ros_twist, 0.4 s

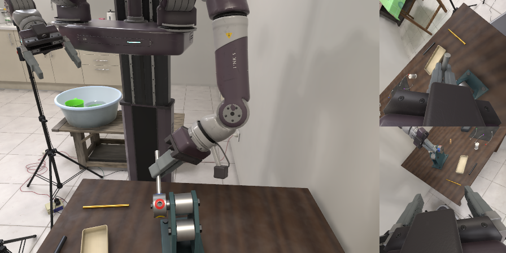R 305 -91 1166, 38 66 -64, 79 -59 -14, 94. L 472 236 988, 13 -71 -70, -65 47 -60, 9. Camera 929 380 1351, -88 -14 -46, -17 98 3

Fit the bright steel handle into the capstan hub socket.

right_twist: {linear: {x: 0.000, y: 0.000, z: 0.000}, angular: {x: 0.00, y: 0.00, z: 0.00}}
right_gripper: {position: 0.094}
left_twist: {linear: {x: 0.000, y: 0.000, z: 0.000}, angular: {x: 0.00, y: 0.00, z: 0.00}}
left_gripper: {position: 0.039}
